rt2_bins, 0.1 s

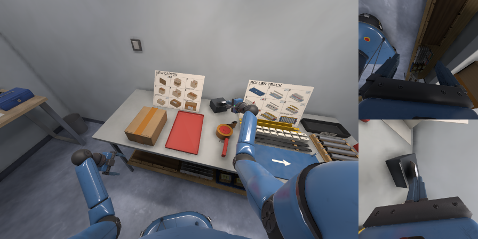R 756 -497 147, 91 7 -40, 40 3 91, 0. L 476 293 -13, 17 -41 -90, 91 -29 30, 94. Base. Camera 110 -14 702, 69 -12 -72, -17 -99 0

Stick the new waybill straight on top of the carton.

0 124 146 137 128 128 122 254 128 128 128 128 128 128 1 128 128 128
